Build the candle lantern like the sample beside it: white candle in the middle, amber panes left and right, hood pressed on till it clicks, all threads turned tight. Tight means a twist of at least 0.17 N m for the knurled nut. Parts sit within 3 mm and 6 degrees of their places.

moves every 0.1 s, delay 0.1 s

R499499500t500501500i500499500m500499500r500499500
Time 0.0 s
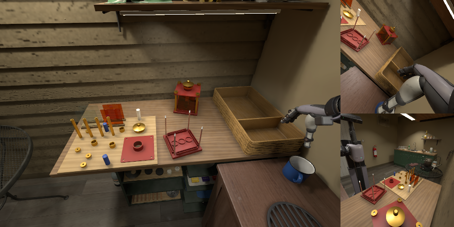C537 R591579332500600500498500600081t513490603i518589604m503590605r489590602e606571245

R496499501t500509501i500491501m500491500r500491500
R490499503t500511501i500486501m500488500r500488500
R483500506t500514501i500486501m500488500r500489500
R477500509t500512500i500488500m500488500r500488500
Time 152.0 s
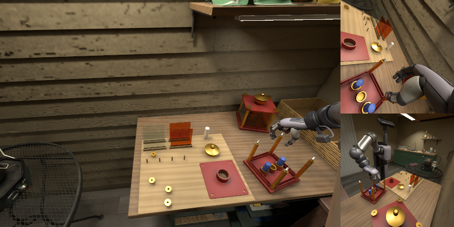C537 R599606353501600497445503583033t513516604i520562605m505562605r492534555e566538285

R444494533501504500500e470496511
R444500533501504500500e470500512
R444506533501504500500e470505515
R445512533501504500500
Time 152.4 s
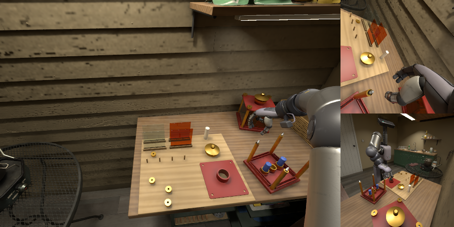C537 R581605365500600498449502586033t513516604i520562605m505562605r492534555e555537289

R446516533501504500500
R446518532501504500500
R446518532501504500500
R446518531502504500500
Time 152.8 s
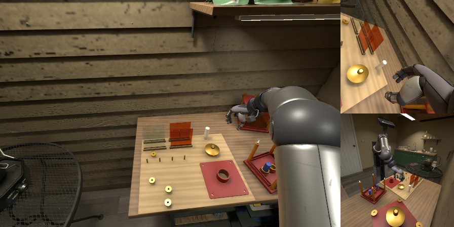C537 R565610375500600498452502588033t513516604i520562605m505562605r492534555e548541294

R451520529502504500500
R457521525
R471519516
R484515508
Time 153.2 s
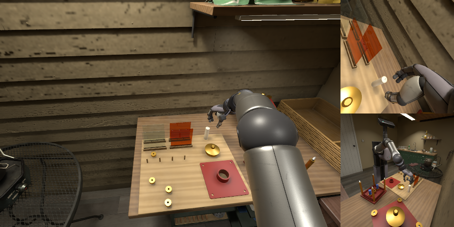C537 R547617386500600500456500590033t513516604i520562605m505562605r492534555e538551300

R494509502
R498505500
R499502499500501500500
hold
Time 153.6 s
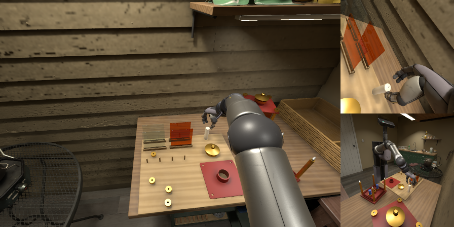C537 R544621387500600500456500590033t513516604i520562605m505562605r492534555e537553300

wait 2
R499498499
hold
R499500499
R499504499
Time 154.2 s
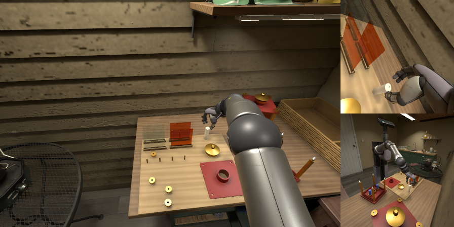C537 R545621387500600500457500590033t513516604i520562605m505562605r492534555e537553301

R499510499
R499517499e506507503
R500519499e507508503
R500516498e505506502
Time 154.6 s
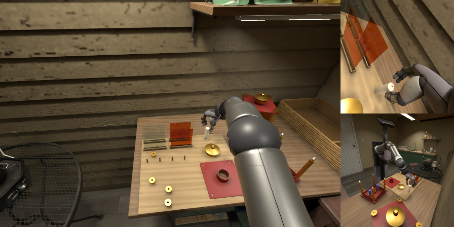C537 R544626387500600500457500590033t513516604i520562605m505562605r492534555e538555301

R500511498t500505500i500495500m500495500
R498506498
R498503499t500505500i500495500m500495500
R499501499t500504500i500495500m500495500
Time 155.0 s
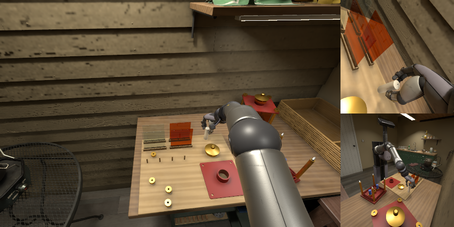C537 R545630387500600500457500590024t513521604i520557605m505557605r492534555e539557302

Rt500503500i500495500m500495500
Rt500503500i500495500m500495500
R499499499t500504500i500495500m500495500
Ri500495500m500495500
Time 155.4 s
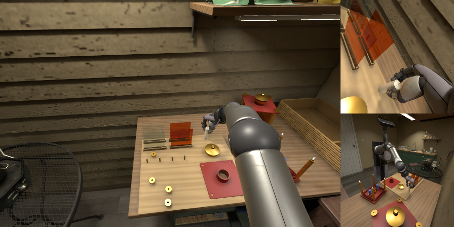C537 R545630387500600500457500590017t513523604i520553605m505552606r492534555e539557302

Rt499500500i500499500m500499500
Rt500505499i499498499m500498499r500500499
Rt501510497i499497498m500496497r500500498
Rt501513496i499495498m500495497
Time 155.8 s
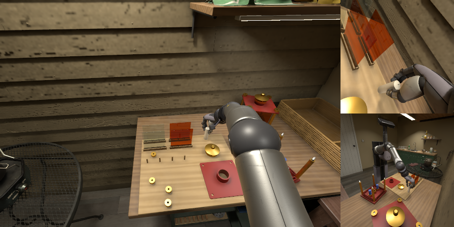C537 R544630387500600500457500590014t513524605i520551605m505551605r492534555e539557302

Rr500500498
R500493499i499494498m500494498r500500498
R501486498501499500500r500500498
R507475493501498500500r500500498
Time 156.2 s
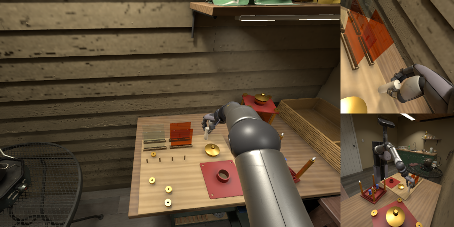C537 R545629387500600500457500590013t513525604i520551605m506551605r492534552e539557302

R515466486500496500500
R526460478500495500500r500500498
R535459472500493500500
R540459468500492500500
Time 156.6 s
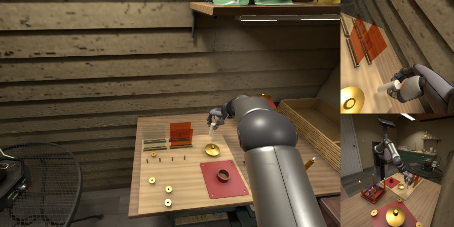C537 R552617382500600501452499588013t513525604i520551605m506551605r492534550e542546297

R541459467500491500500t501511497r500501498
R541459467499492500500e525473478
R541459467499492500500
R541460467499492500500
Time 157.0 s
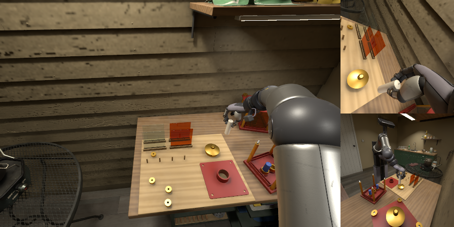C537 R564605372500600501445499583013t513525604i520551605m506551605r492535548e548539292

R541460467500491500500r500501499
R542464466500491500500
R544471464500491500500
R546487463500491500500
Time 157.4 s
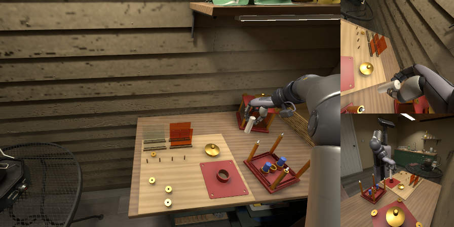C537 R581591359500600501436499577013t513525604i520551605m506551605r492536547e558532283

R547504463500490500500
R543524466500491500500e533509490
R538537470499492500500e532515493
R531543474499494500500
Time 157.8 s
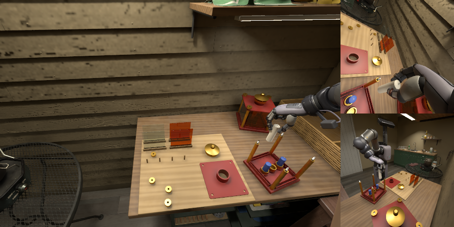C537 R594595349499600501429499570013t513525604i520551605m506551605r492536547e565532280

R526541477499494499500
R518532484500496499500
R510522490
R504512495
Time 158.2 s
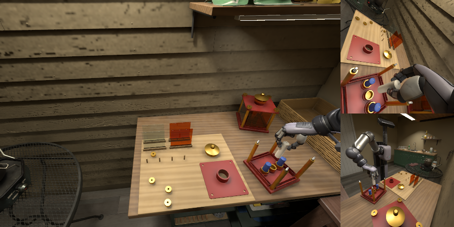C537 R603608342500600500425500566013t513525604i520551605m506551605r492536547e574538279

R500506498
hold
hold
hold
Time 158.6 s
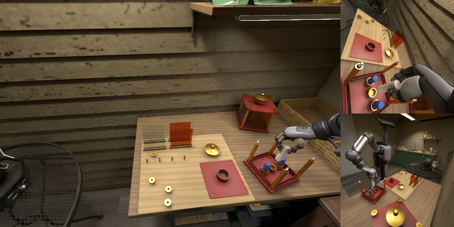C537 R603610341500600500424500566013t513525604i520551605m506551605r492536547e575539280

hold
R499503499
R499509499
R500519499
R500526499501500500500
R500524499
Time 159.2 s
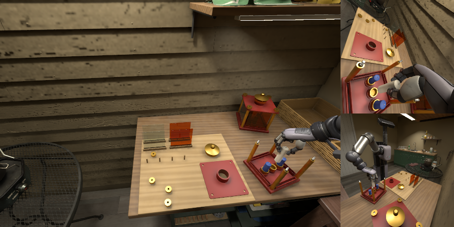C537 R604614341500600500424500566013t513525604i520551605m506551605r492536547e576541281

R499518499
R499510499
R499506499
hold
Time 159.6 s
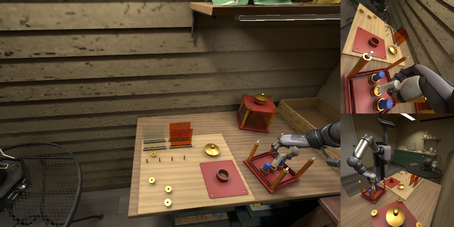C537 R604620341500600501425499566013t513525604i520551605m506551605r492536547e577543281

hold
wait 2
R498499500
R498500500501500500500
R498502500
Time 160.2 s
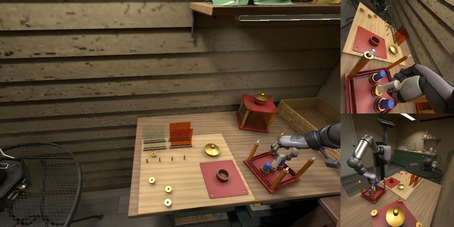C537 R604621341500600501425499566013t513525604i520551605m506551605r492536547e577544282

R499504500e505503498
R499505499
R499506499
R499506499
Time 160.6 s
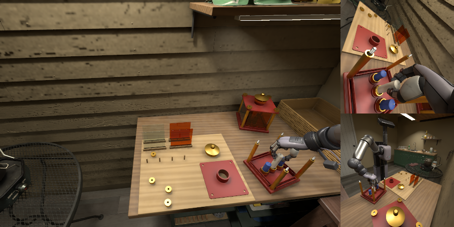C537 R603623341500600502425499566013t513525604i520551605m506551605r492536547e578545281

R499507499
R499507499
R499507499
R499506499
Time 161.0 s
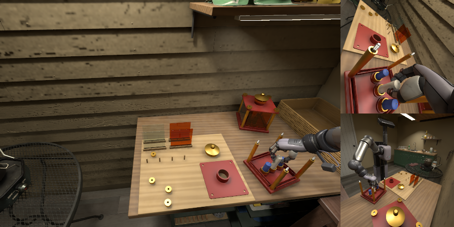C537 R603626341500600502425499566013t513525604i520551605m506551605r492536547e578546282

hold
hold
hold
Rt502511497i499495499m499494497
R499499500500499500500t501505499i500498500m499497499
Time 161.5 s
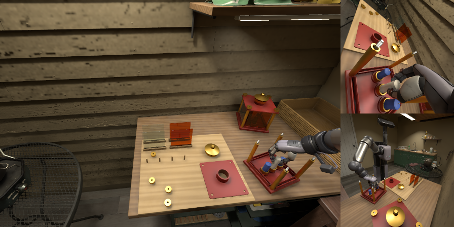C537 R603627341500600502425499566013t513525604i520551605m506551605r492536547e579547282

Rt499500500i500500499m500501500
Rt499498500i500501499m501502500
R499498499t499497500i500503500m501503500
Rt500496500i500504500m500504500
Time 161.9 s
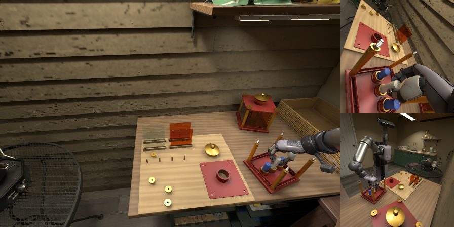C537 R603627342500600502424499565017t513523604i520552605m506552605r492536547e579547282

Rt500495500i500507500m500508500r500499502
Rt500497500r500499504
Rm500504500r500499504
Rr500499505
